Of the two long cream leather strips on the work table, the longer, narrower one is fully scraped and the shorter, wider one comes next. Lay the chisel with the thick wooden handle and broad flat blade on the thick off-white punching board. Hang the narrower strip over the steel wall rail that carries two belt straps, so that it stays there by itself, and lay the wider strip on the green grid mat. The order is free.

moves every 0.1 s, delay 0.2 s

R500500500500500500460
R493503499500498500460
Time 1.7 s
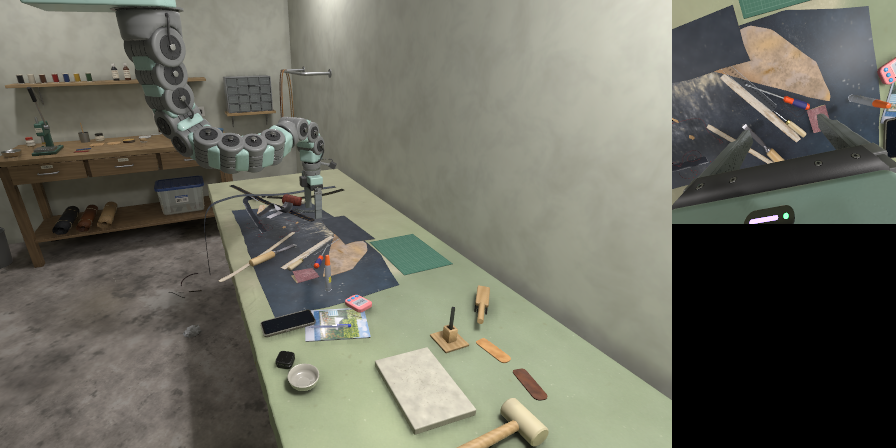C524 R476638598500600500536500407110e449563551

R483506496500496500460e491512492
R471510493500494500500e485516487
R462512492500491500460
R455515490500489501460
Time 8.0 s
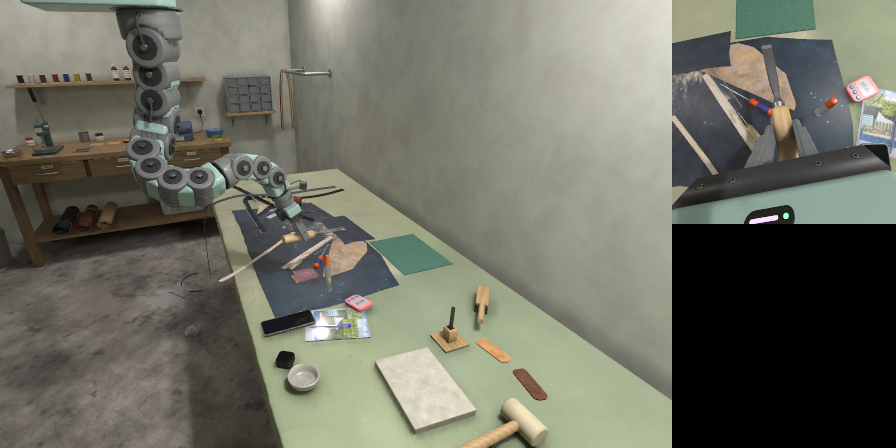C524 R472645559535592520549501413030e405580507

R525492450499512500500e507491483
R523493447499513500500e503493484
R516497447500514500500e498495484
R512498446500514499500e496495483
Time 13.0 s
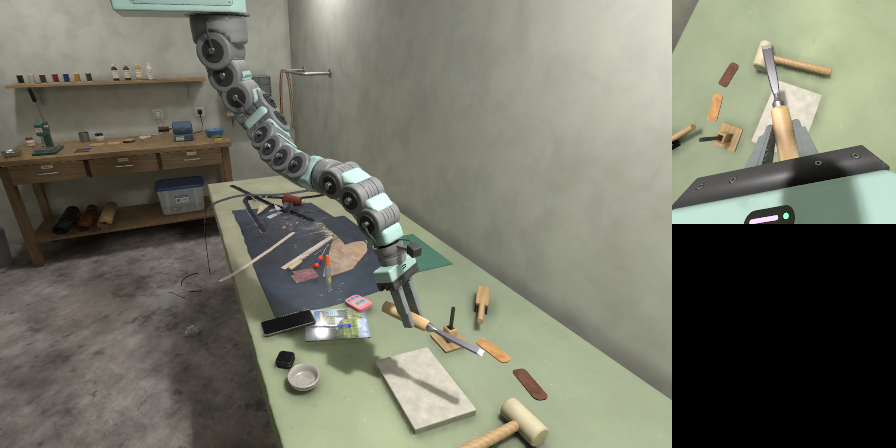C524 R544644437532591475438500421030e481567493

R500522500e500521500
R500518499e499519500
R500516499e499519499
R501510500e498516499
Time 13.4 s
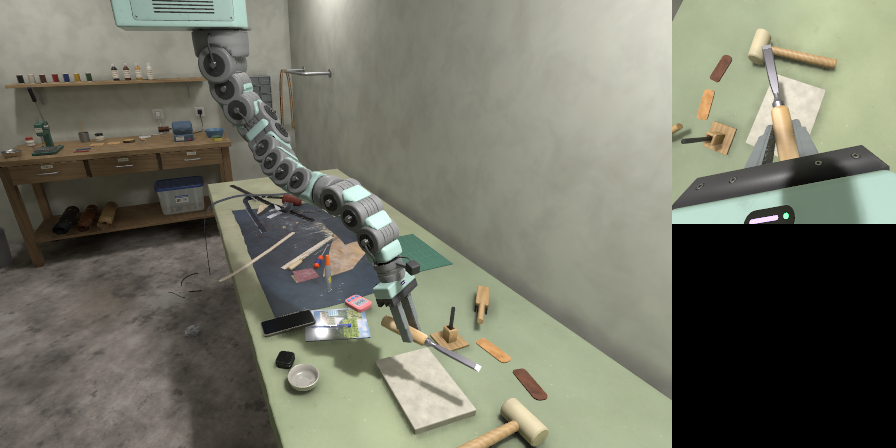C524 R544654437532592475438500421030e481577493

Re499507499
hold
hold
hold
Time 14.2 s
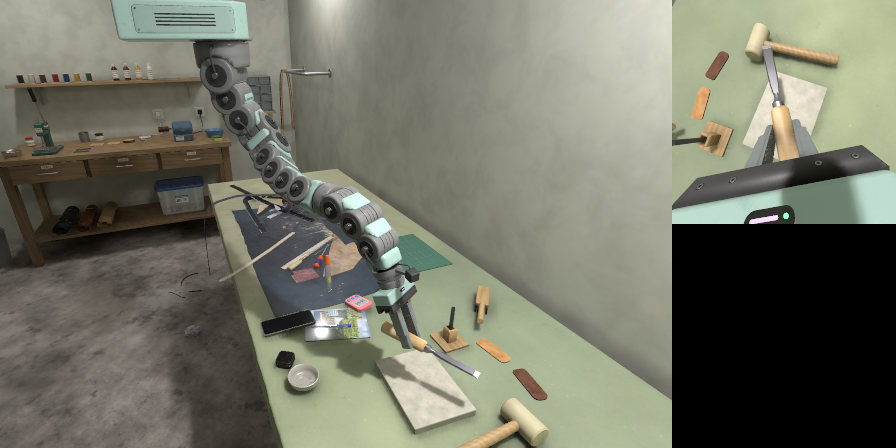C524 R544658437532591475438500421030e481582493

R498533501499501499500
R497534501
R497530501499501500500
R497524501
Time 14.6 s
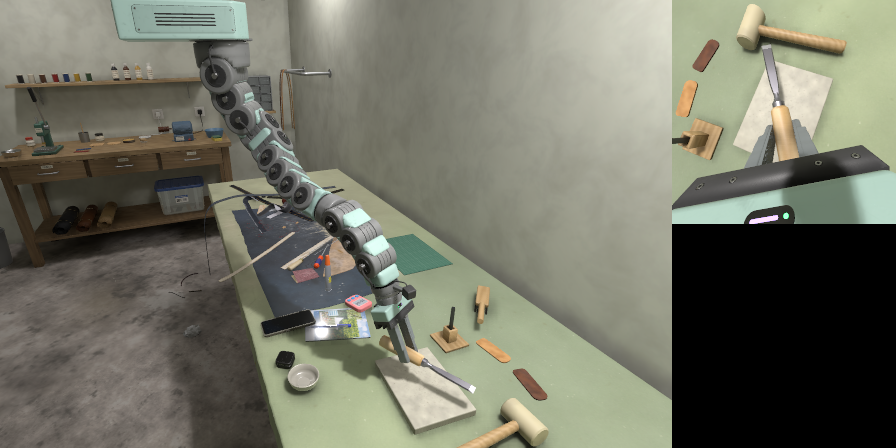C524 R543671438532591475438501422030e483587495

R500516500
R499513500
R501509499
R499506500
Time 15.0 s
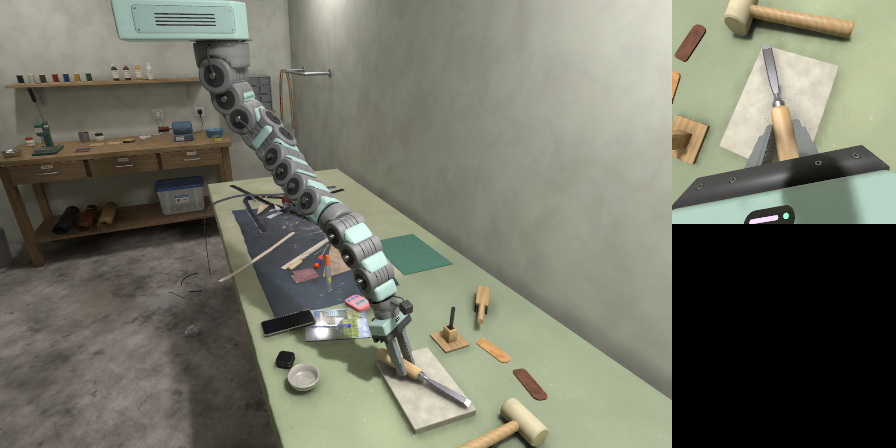C524 R543681438532591475437500422030e487589495

R500503501500500500518
hold
hold
hold
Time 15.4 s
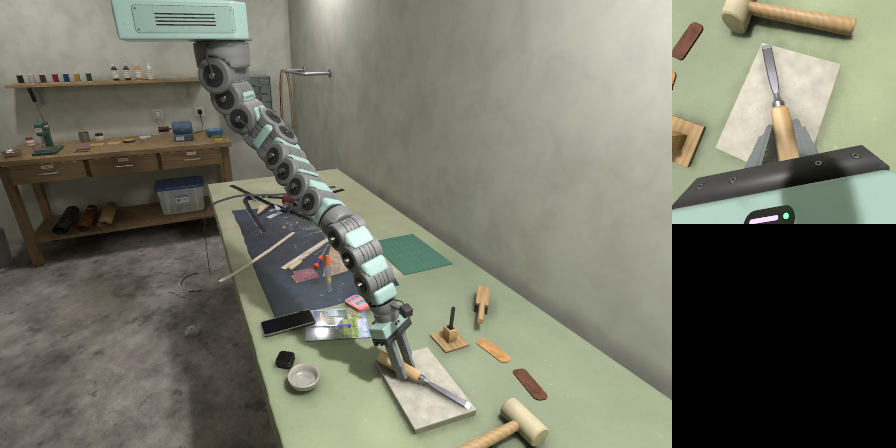C524 R543683438532591474437500422030e488589495

hold
hold
hold
hold
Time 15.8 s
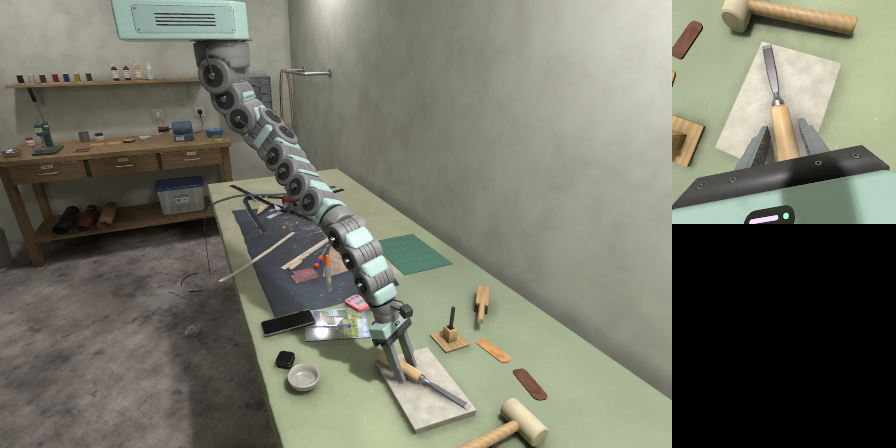C524 R543683438532591474437500422048e488589495

R498489500
R497476501
R495466505
R498457510501499500500
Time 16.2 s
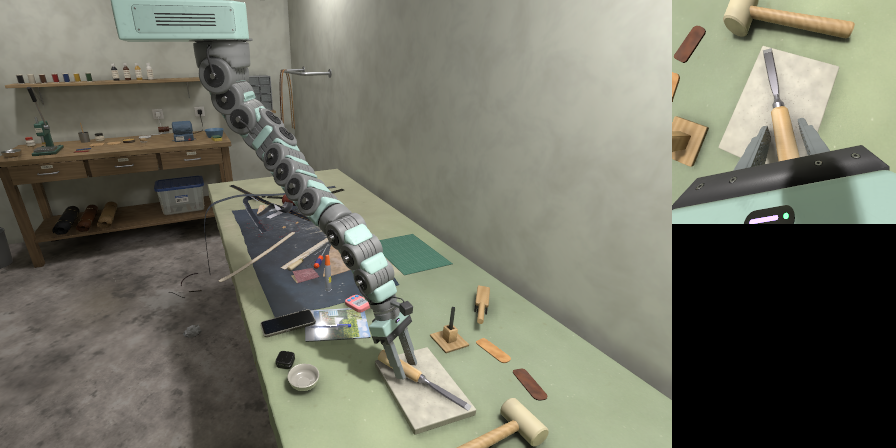C524 R542680438532591474437500422048e487589496

R499459524501495501500
R501466538502490502500
R503475548502487503500
R505481552502486504500
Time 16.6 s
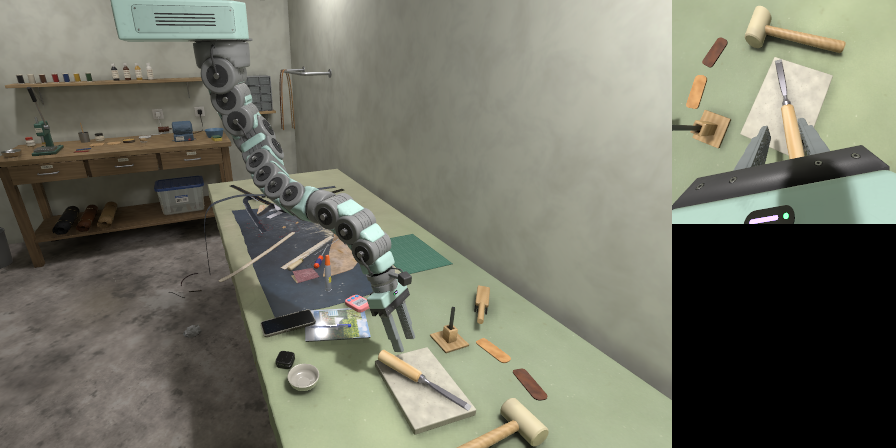C524 R541662445532592476441499419048e475588495

R504484554503486504500
R504484554503486504500
R503485554503486504500
R501487555503485504500
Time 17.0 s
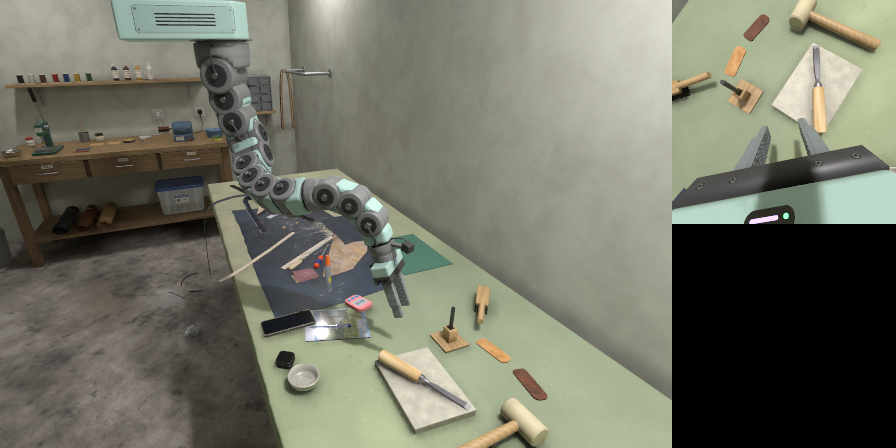C524 R543654468531594484458498409048e468585496

R500487554502486504500
R498489555502486504492
R498491556502486504500
R495493555502486504500
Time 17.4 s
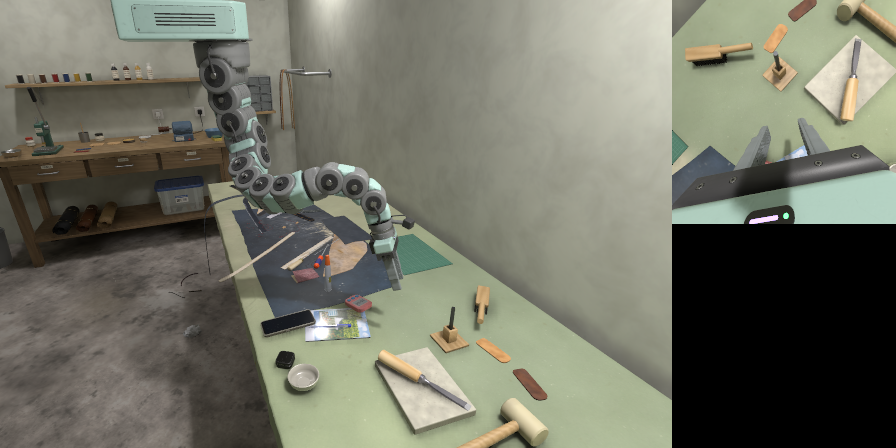C524 R543648491528596491478498403048e467584500

R493494555501487504500e505494512
R490497554501487504500e505493512
R489499555501487504500e505498515
R487501555501488503500e505496514
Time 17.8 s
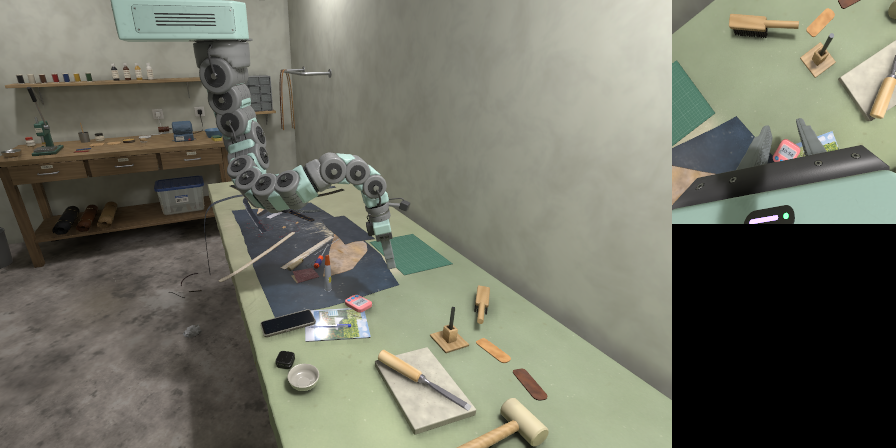C524 R540645514524597497498498400040e469583505

R485503554500488504500e506497516
R484504553500488504500e507503520
R485504554500488503500e508506523
R484504553500488503500e510498521
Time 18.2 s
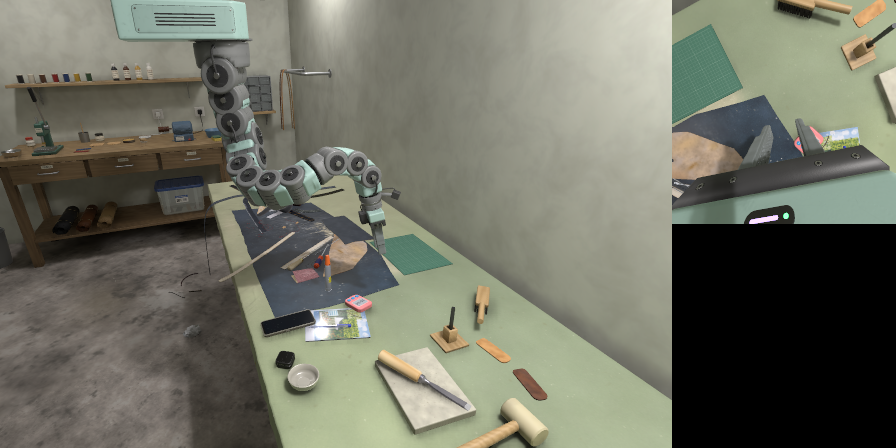C524 R534646538520598501516498401040e471581512

R484503553500488503500e512497522
R484504552500488504500e512503526
R481505552500488504500e512504528
R479506551499488503500e510499527
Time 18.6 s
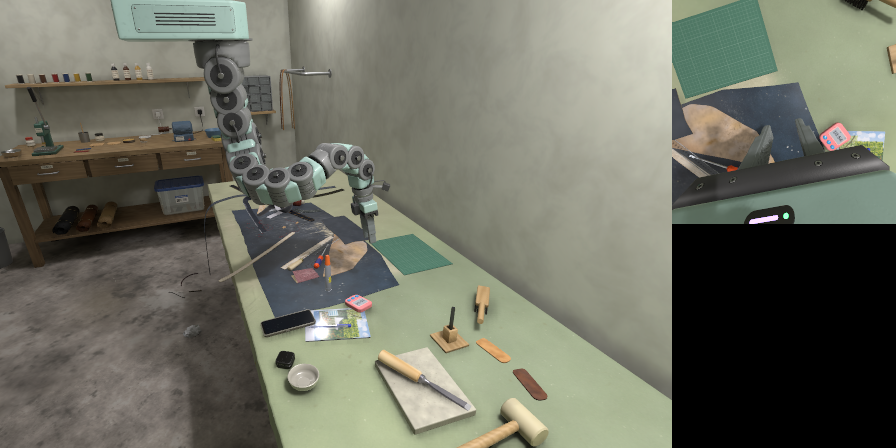C524 R527648560515599503533498406040e475582521

R474508547499488503500e506501526
R470510545500488504500e502507526
R466511541500488503500e498509524
R462512537499488503500e497505521
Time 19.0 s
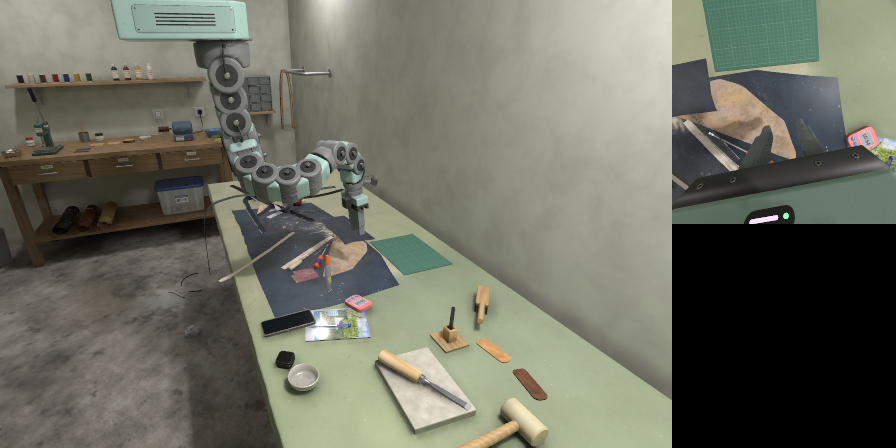C524 R517651582510599504550498413040e478582533

R458514531499488503500e496502518
R456515527499488503500e491506516
R452517521499489502500e486511514
R451517518499490502500
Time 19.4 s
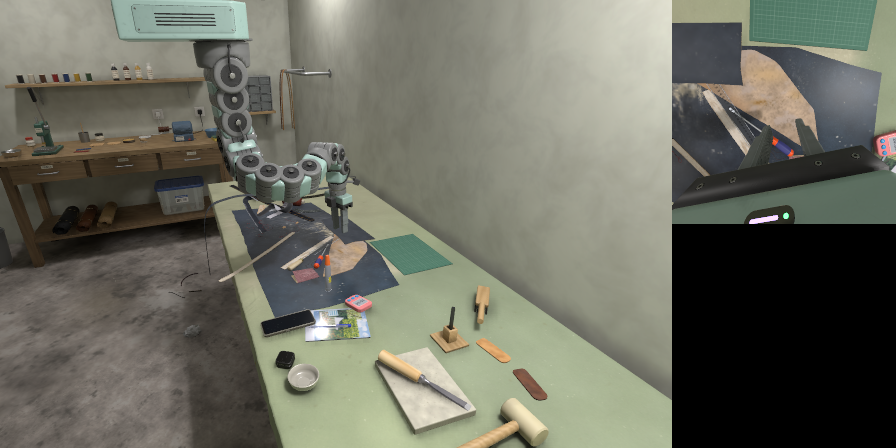C524 R500656597505600503565499424040e477585543

R451518513499491502500
R450518509499491502500
R452517507499492502500
R458515506499493502500e486508506
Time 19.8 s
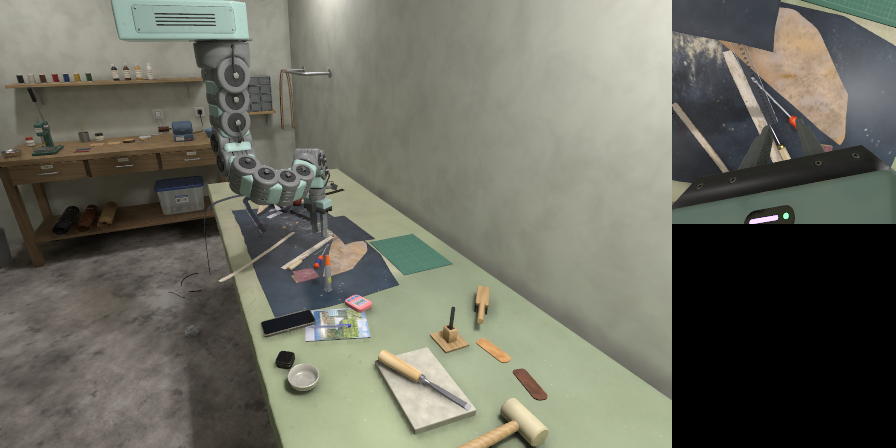C524 R478664604502600501575499434040e470590548

R469511504500494502500
R480507503500496501500
R489504501
hold
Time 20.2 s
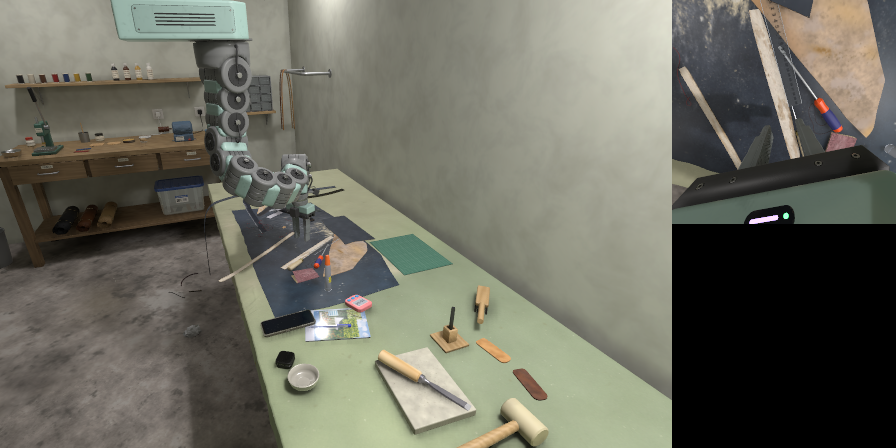C524 R462670606501600500582500442040e463594551

hold
hold
R497510500
R494521500
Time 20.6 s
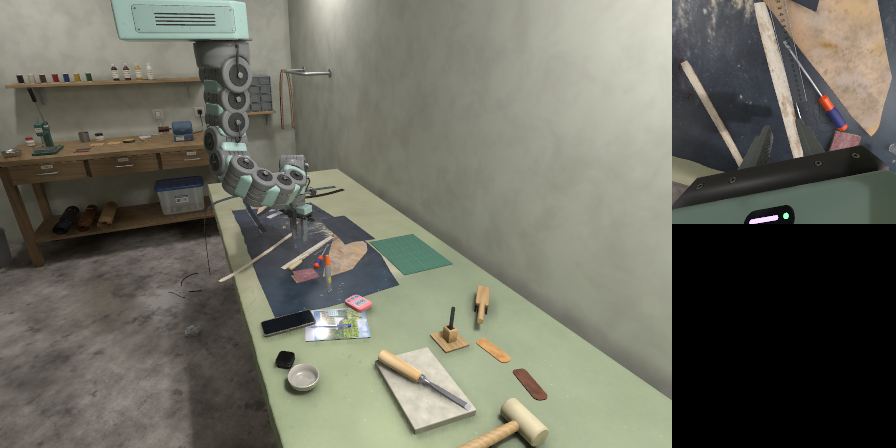C524 R461671606500600500582500443040e462595551

R491528499
R491529500
R493524499
R497518499
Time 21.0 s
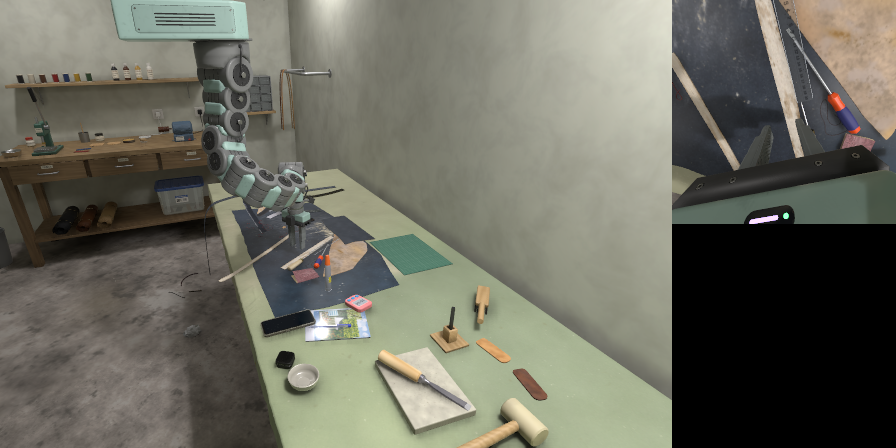C524 R458680606500600500582500443040e461598552

R499513500
R500511501
R500507500
hold
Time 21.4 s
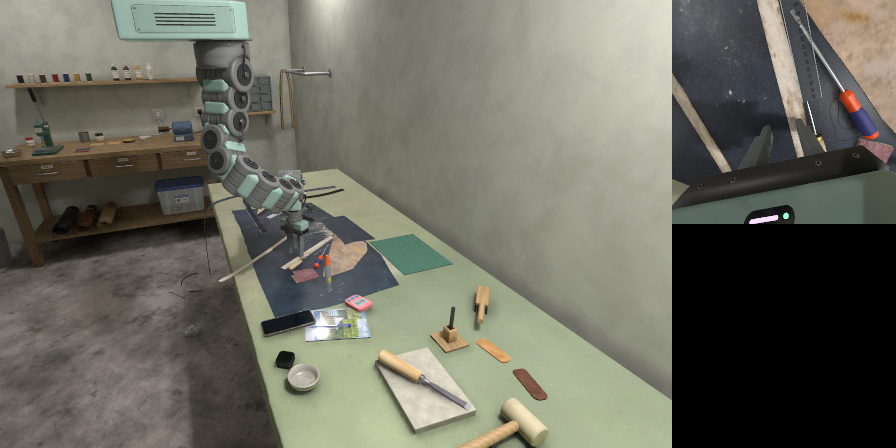C524 R456688606500600500582500443040e459602552

R500502500500500500500
hold
hold
R500500500
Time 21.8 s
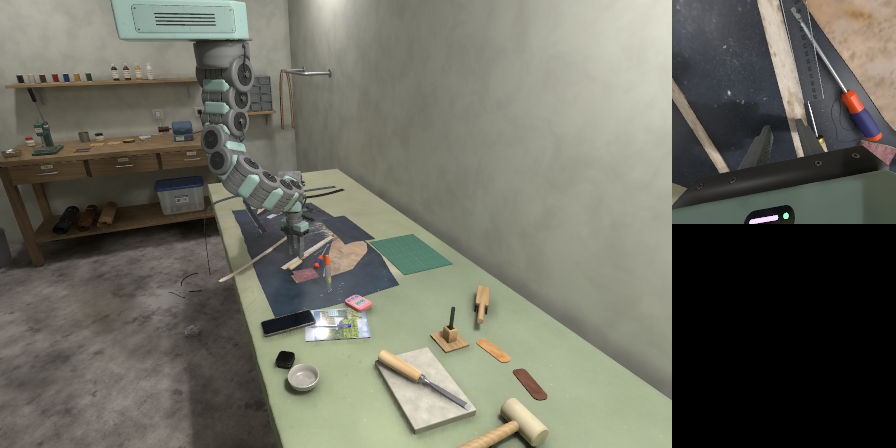C524 R456689606500600500582500443040e459603552

hold
R499500501
R496501503500500501500
R493501505
R491501506
R491501506
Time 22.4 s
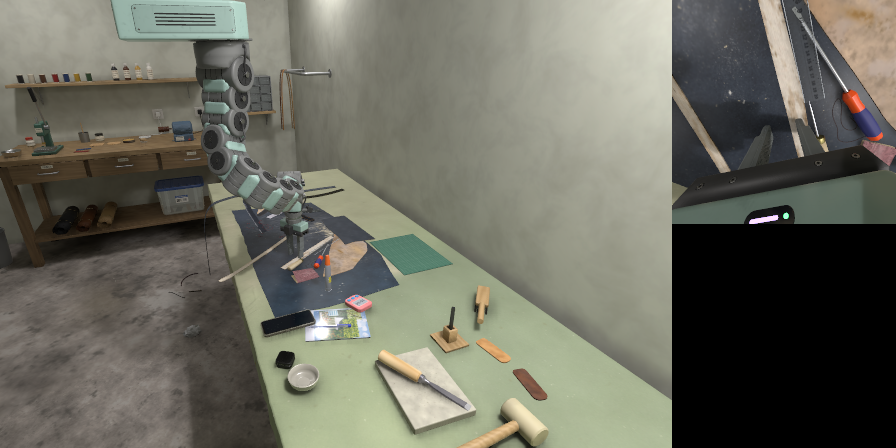C524 R456689606500600500582500443041e459603553

R491501505
R492501505
hold
R497501501
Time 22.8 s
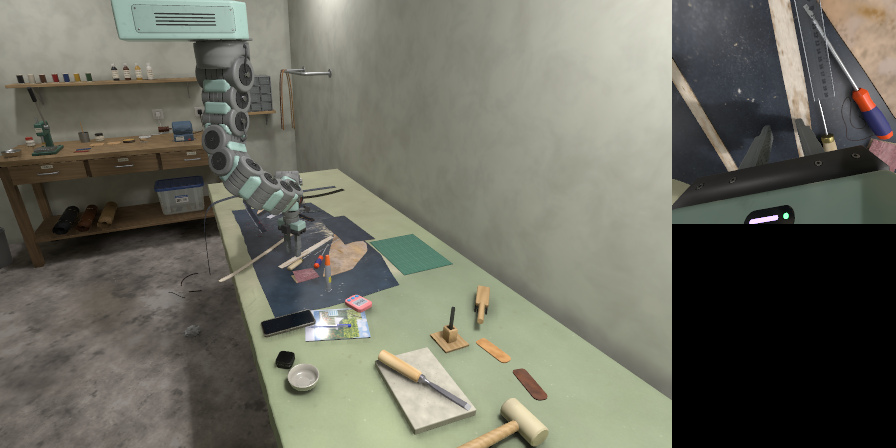C524 R453689609500600500582500443040e457605555

hold
hold
R502496497500501501500
R507491494500502501500
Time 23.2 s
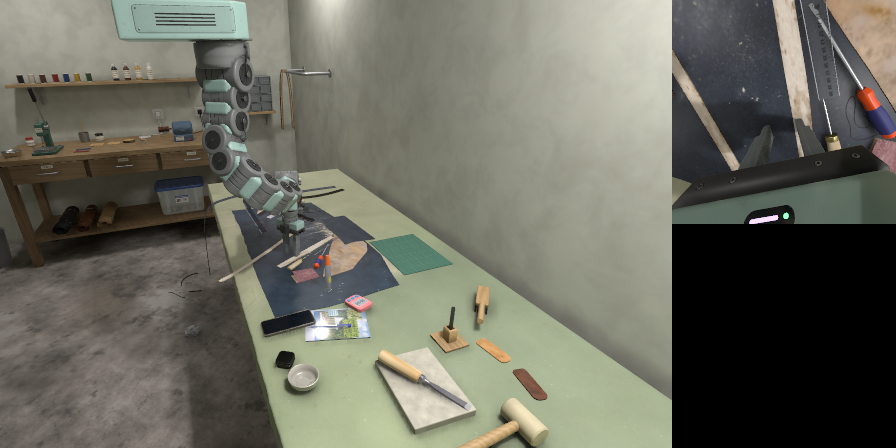C524 R452689609500600500582500443040e457605556

R513493491500503500500
R515500490500503500500
R510506492500502500500
R506509496500501500500
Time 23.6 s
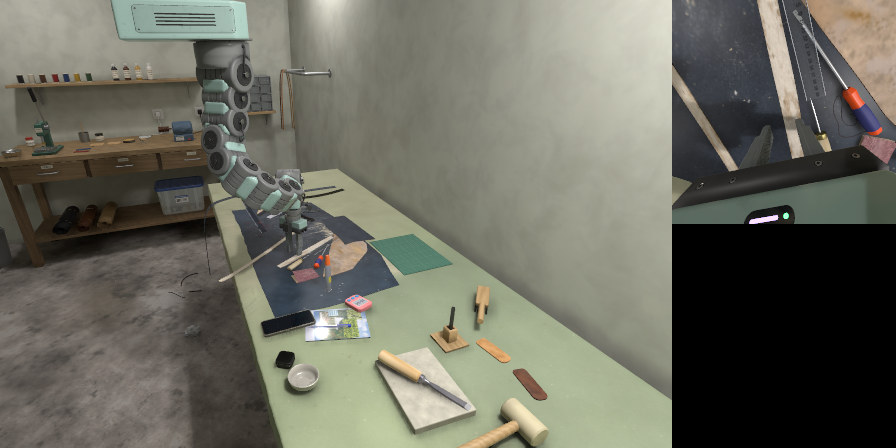C524 R456686606500600500580500440040e458603553

R502507498500501500500
hold
hold
R500500500500500500497
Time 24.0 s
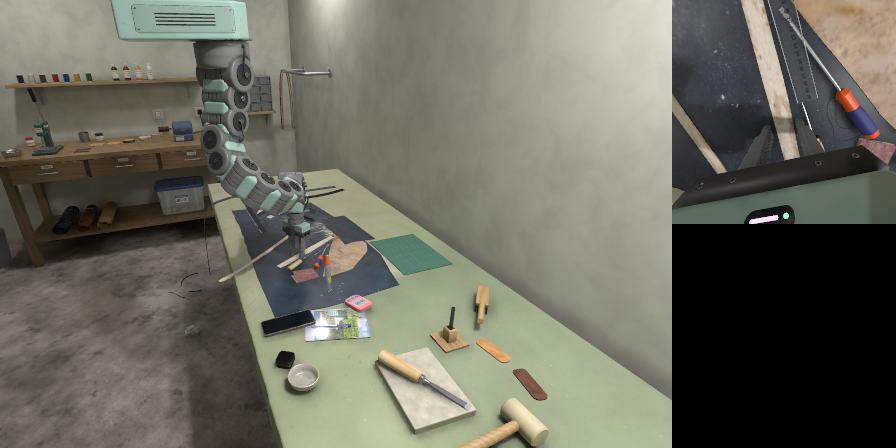C524 R458689605499600500579500439040e459604551

hold
R500500500500500500497
R500500500500500500497
R500500500500500500497
R500500500500500500497
hold
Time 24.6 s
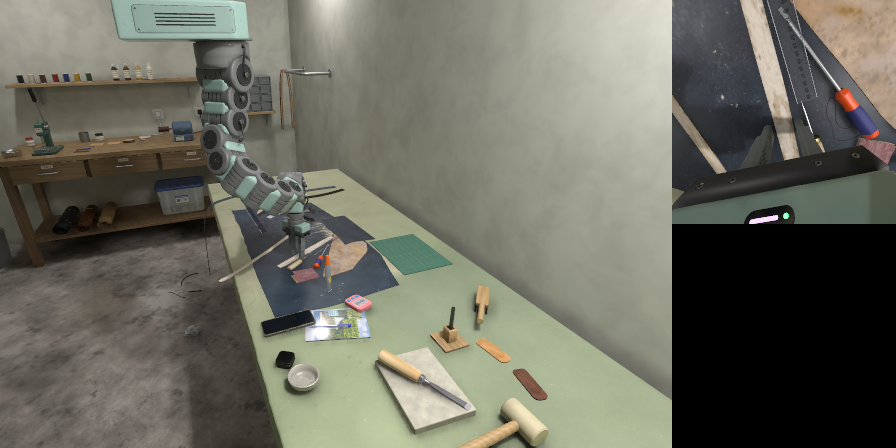C524 R458689605500600500579500439037e458604551

R500500500500500500497
hold
R500500500500500500497
hold
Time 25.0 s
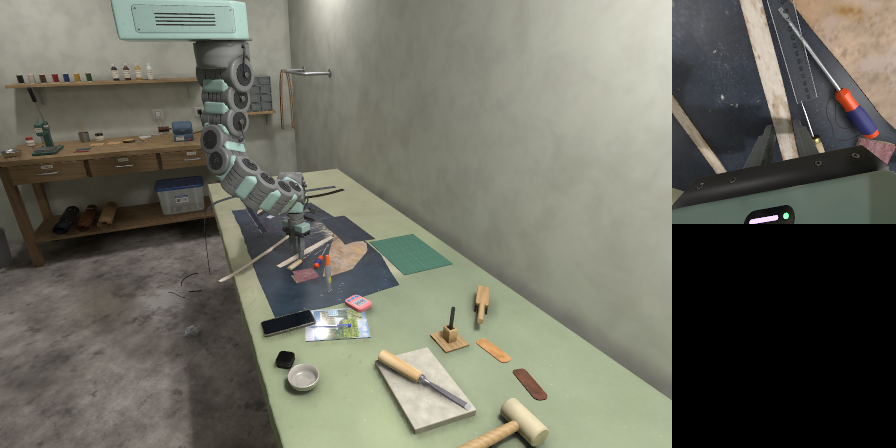C524 R458689605500600500579500439031e458604551

R500500500500500500497
R500500500500500500497
R500500500500500500497
R499498501500499500497
R494491502500497500497
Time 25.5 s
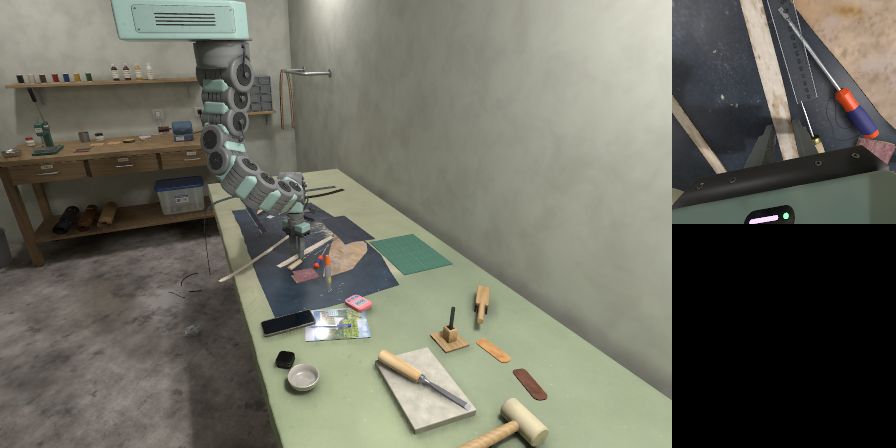C524 R458689605500600500579500439030e458604551

R490483503500495500497e501491502
R490474506500492500497e504486505
R494469510500488500497
R498470512500486501497
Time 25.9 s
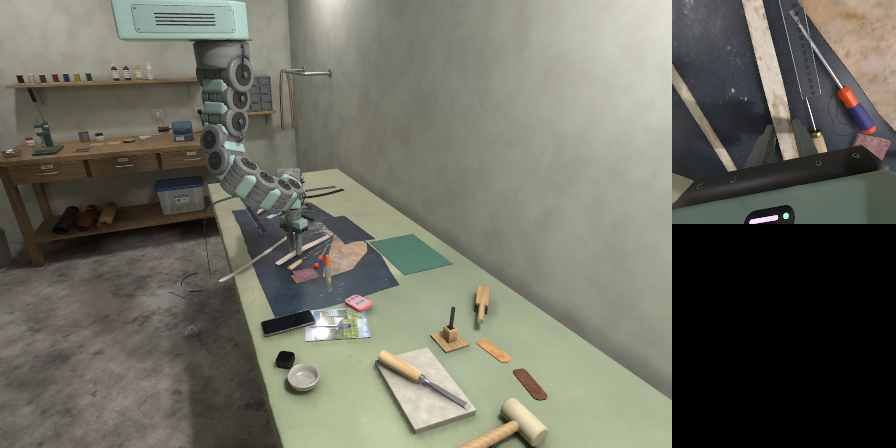C524 R455684605500600500582500443030e458602551

R502472513499485501497
R508472515500484500497
R516472512500486500497e521479512
R530474502500491500497e525476502
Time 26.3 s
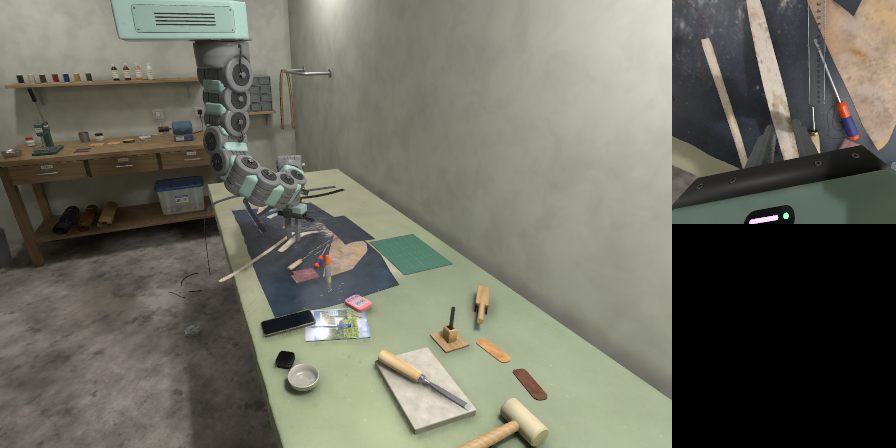C524 R455670611500600500592500462030e462596556

R544474496501496500497e524478492
R548477490501499500497e522480486
R550478489501500500497
R551481488501500499497e518489488
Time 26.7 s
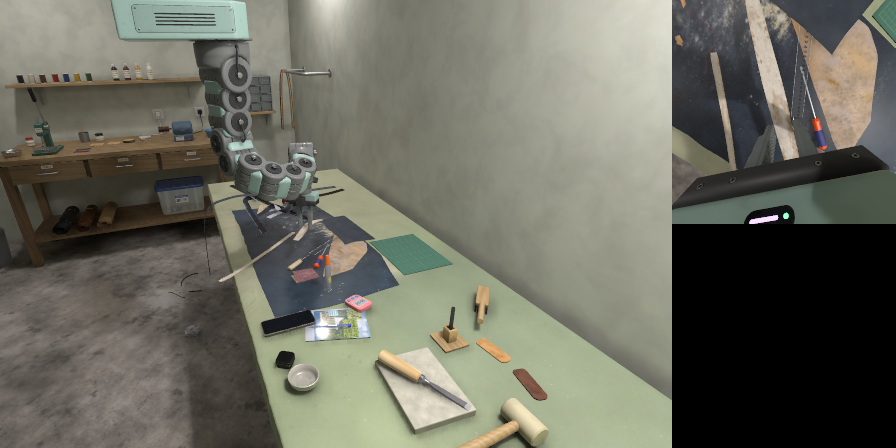C524 R469659611500600501596500473030e471587557

R553483488501500498497
R553488488501499498497e515496493
R554492488501499498497e514499495
R555496487501499498497e515499497
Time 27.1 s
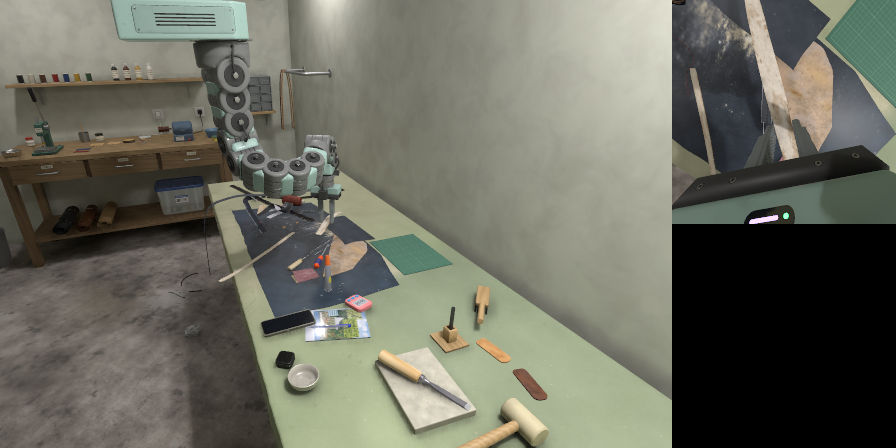C524 R492651607501600503596500473030e480581552

R555500487500499497497e514500500
R555504487500499496497e513501502
R554507487501499496497
R555508487501499496497e513505506
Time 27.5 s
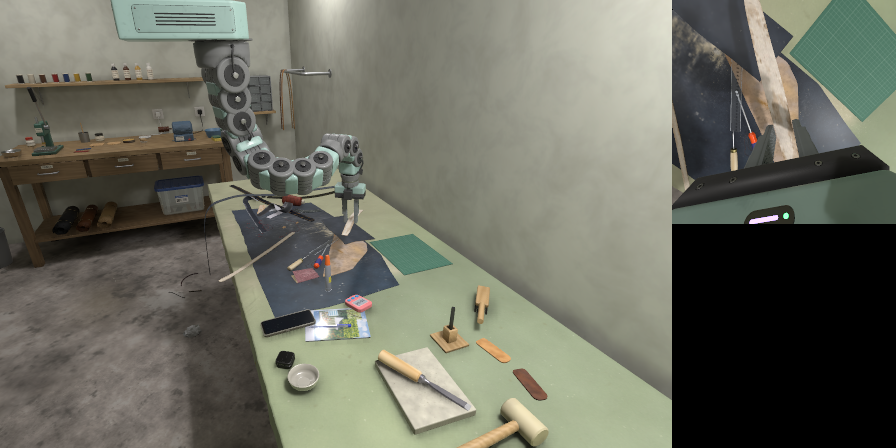C524 R515650601503600505597499475030e486581550

R555509488501499495497e514507512
R555510489500498495497
R556511489500499496497
R555516492501499496497
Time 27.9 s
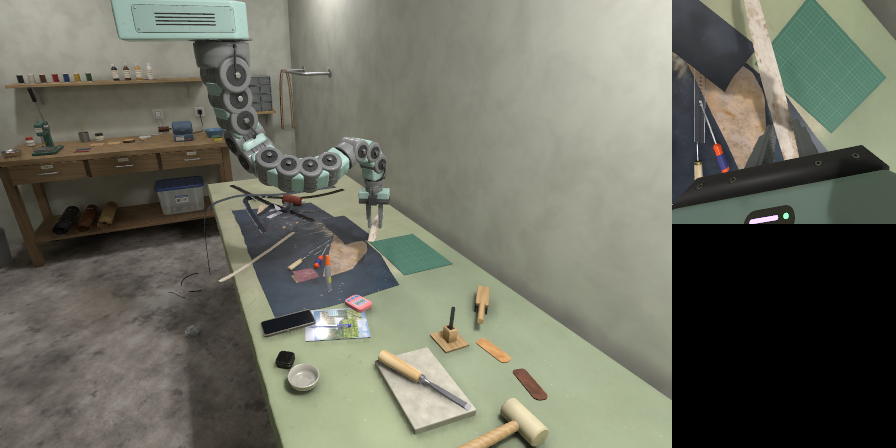C524 R539653596507600507597495476030e493582554

R551521495500499496497
R544527499499500496497e521512535
R535527504499500497497e521512531
R527520504e517501525
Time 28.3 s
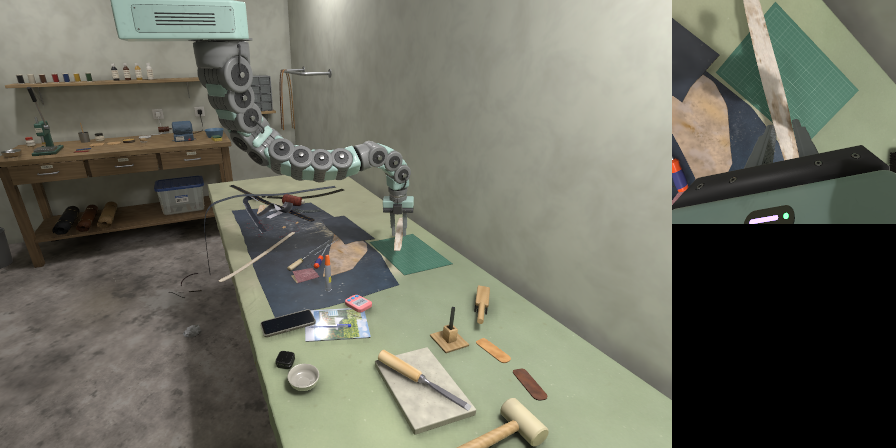C524 R561661593509599508597493478030e502582566

R515515504e511496518
R506509501
hold
hold
